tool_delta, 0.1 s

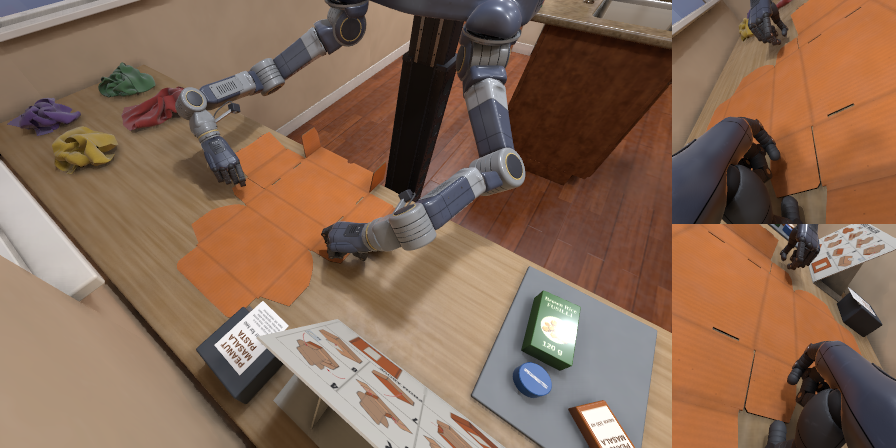R -303 620 645, 8 99 -11, 59 -14 -80, 26, tips 16 18 107, 16 75 108, 6 44 74, -10 40 66, -22 39 60. L 4 620 399, -12 99 6, 91 14 -40, 26, tips 16 -19 106, 16 -75 108, 6 -44 74, -10 -40 66, -22 -39 59. Base. Camera 638, -2 79 61, 100 2 0

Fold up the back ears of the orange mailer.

R499502519500499500499t500500500m500500500r500500500l500500500 L499498518500499500500t501500501i500501500m500500500r500500500l500500500 B500500500
